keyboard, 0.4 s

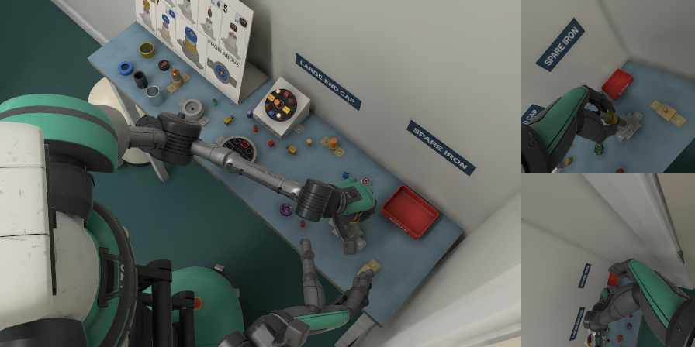R 95 788 203, 24 22 95, 84 44 -32, 96, tips 15 -12 123, 21 106 124, 4 106 125, -13 107 122, -28 104 102. L 169 1058 371, 1 100 -1, -88 0 -47, 18, tips 14 -28 125, 25 -61 126, 7 -62 125, -10 -42 56, -22 -42 51. Base. Camera 1166, -3 91 41, 100 3 0

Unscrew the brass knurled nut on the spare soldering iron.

L> r1 s1 q33 x15 ring -1 -2 -1
